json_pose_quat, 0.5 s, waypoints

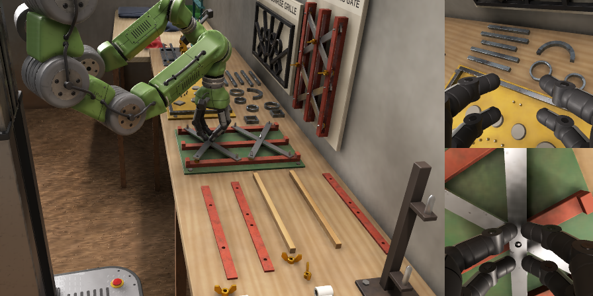R 438 -15 898, 0 0 -100, -83 56 0, 2, tips 19 -8 145, 18 10 146, -18 10 146, -18 -11 146. L 532 362 1040, 62 45 -64, 32 -89 -31, 36, tips 18 26 147, 18 -26 147, -18 -26 147, -18 26 146. Base. Camera 131 -1098 1447, 27 84 -46, 96 -28 5
{"right": {"position": [0.438, -0.015, 0.898], "rotation": [0.001, -0.471, 0.882, 0.001], "gripper": 0.002, "thumb": [0.019, -0.008, 0.145], "index": [0.018, 0.010, 0.146], "middle": [-0.018, 0.010, 0.146], "ring": [-0.018, -0.011, 0.146]}, "left": {"position": [0.532, 0.362, 1.040], "rotation": [0.211, -0.902, -0.094, -0.366], "gripper": 0.036, "thumb": [0.018, 0.026, 0.147], "index": [0.018, -0.026, 0.147], "middle": [-0.018, -0.026, 0.147], "ring": [-0.018, 0.026, 0.146]}, "base": [0.000, 0.000, 0.000]}

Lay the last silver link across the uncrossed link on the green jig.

{"right": {"position": [0.438, -0.016, 0.889], "rotation": [-0.002, -0.471, 0.882, 0.002], "gripper": 0.000, "thumb": [0.019, -0.003, 0.141], "index": [0.018, -0.003, 0.138], "middle": [-0.018, -0.003, 0.138], "ring": [-0.018, 0.003, 0.138]}, "left": {"position": [0.532, 0.361, 1.040], "ring": [-0.018, 0.026, 0.147]}}
